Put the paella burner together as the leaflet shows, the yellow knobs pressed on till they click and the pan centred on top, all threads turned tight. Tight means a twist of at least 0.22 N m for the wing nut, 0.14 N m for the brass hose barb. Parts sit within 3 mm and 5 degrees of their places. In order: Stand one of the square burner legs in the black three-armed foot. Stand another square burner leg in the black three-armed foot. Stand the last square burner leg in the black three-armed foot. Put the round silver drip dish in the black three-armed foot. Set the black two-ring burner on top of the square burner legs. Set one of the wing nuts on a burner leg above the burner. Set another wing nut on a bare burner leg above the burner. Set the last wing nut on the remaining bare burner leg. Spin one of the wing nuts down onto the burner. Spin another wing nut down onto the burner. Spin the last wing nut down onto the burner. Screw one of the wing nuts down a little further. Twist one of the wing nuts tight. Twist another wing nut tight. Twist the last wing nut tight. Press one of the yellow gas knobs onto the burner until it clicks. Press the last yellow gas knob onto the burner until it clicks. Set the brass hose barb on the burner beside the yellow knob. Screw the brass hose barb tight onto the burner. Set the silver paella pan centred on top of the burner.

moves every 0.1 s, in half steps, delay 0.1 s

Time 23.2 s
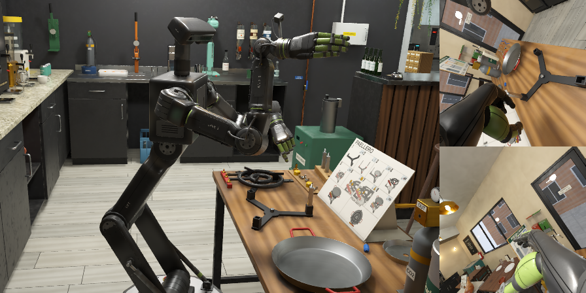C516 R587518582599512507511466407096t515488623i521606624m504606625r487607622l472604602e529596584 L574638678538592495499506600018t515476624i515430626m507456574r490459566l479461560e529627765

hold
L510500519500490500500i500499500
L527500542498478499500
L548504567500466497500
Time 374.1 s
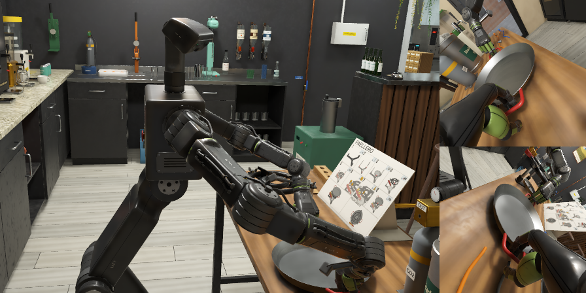C516 R594676499521598504483500599022t515528624i524565626m506566625r490541566l479539560e524599465 L577678592500600500483500598021t515472624i524434626m506437624r490460566l479461560e524615669

Rt500505500i500493500m500495500 Li500506500m500504501
Rt500504500i500493500m500495500 Lt500495500i500504500m500505500
Rt500504500i500493500m500495500 Lt500496500i500505500m500505500
Rt500504500i500493499m500494500 Lt500495500i500506500m500506500
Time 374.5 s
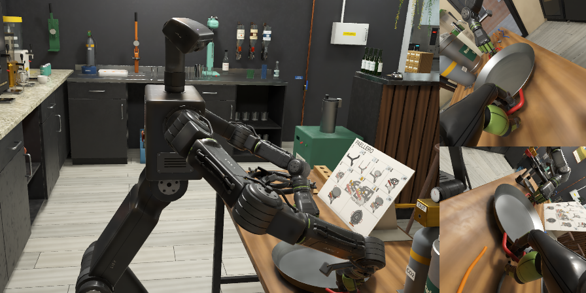C516 R594676499521598504483500599007t515535624i524555626m506558626r490541566l479539560e523599465 L577678591500600500483500599006t515464625i524443625m506443625r490460566l479461560e524615669

Rt500504500i500497499m500494500 Lt500495500i500505500m500505500
Rt500504500m500494500 Lt500495500i500505500m500505500
Rt500505500 Lt500498500i500502500m500501500
Rt500505500 Lt501493497i499505498m500503498r500500499l500500499
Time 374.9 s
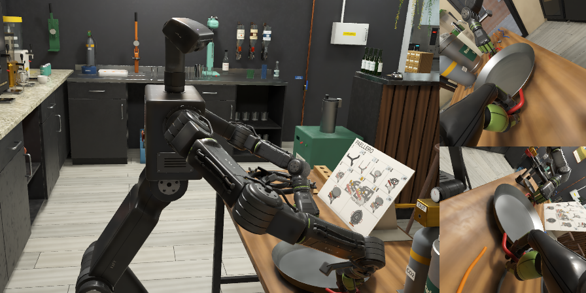C516 R594676499521598504483500599000t515539624i524554626m506551626r490541566l479539560e523599465 L577678591500600500483500599000t515459625i524446626m506448626r490460566l479461560e524615669

Rt500506498i499495499m500497498r500500499l500500499 Lt502482492i497511495m499508495r500500497l500500497
Rt502516492i497490496m499491494r500500497l500500497 Lt503473485i496515492m499513491l501500497
Rt503526486i496484493m499486491l501500497 Lt502481491i497511495m499509495r500500497l501499497
R498494499t502518491i497488495m499490494r499500497l501501497 L497496503t504475486i495515493m500511493r500500497l501499497
